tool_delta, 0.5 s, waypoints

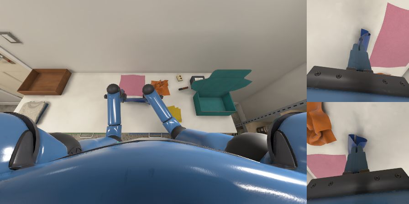R -31 749 402, 0 98 21, -1 21 -98, 2. L -246 749 405, 0 98 21, 1 -21 98, 2. Base. Head 0 63. Camera 846, 0 89 46, 100 0 0

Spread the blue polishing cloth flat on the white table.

R500543520500500500498 L500456520499500500498 B500500500
